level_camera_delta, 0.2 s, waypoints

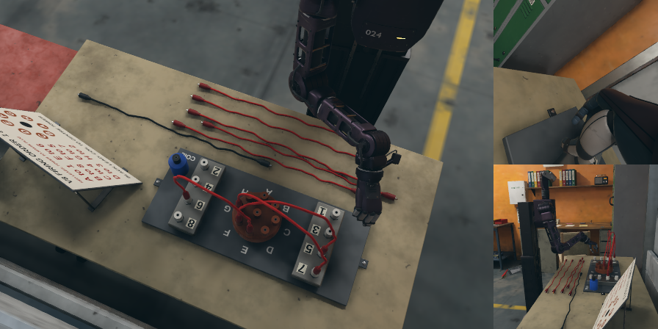R 297 1074 340, -13 97 -22, 10 -21 -97, 13, tips 12 21 104, 13 58 105, 5 37 62, -8 34 55, -18 33 50. Base. Camera 1178, 0 91 41, 100 1 0

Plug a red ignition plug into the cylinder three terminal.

R514508519500509478500t500500500i500500500m500500500r500500500l500500500 B500500500
